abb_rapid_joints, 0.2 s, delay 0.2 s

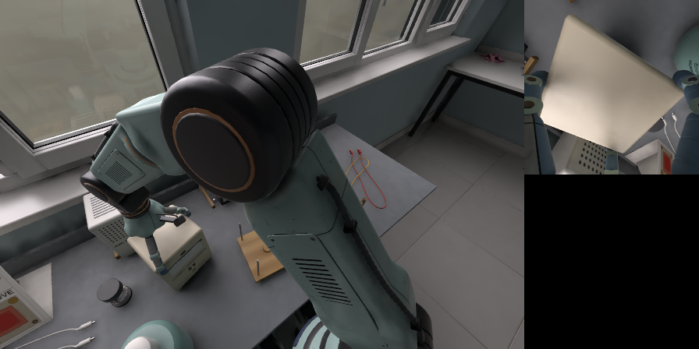R joints -29 23 99 -7 49 -74, 421 239 167, 1 0 -100, -30 95 -1, 142, tips 0 -94 139, 82 47 137, -69 40 146. Torso joints 213. Base. Camera 41 165 720, 56 -39 -74, -57 -82 0
MoveAbsJ [-29.2,22.8,99.0,-7.1,49.3,-73.9], vmax, fine, tool0;
g_MoveTo 142.1;
Set_thumb [0.0,-93.6,138.6];
Set_index [81.9,46.6,137.2];
Set_middle [-69.0,39.8,146.1];
Set_torso [212.5];
Set_base [0.0,0.0,0.0];

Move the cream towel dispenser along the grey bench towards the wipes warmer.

MoveAbsJ [-29.2,23.0,98.9,-6.9,49.3,-74.0], vmax, fine, tool0;
Set_thumb [0.0,-58.0,148.9];
Set_index [35.7,20.7,147.9];
Set_middle [-17.6,10.1,148.1];
Set_base [-0.2,0.2,0.0];
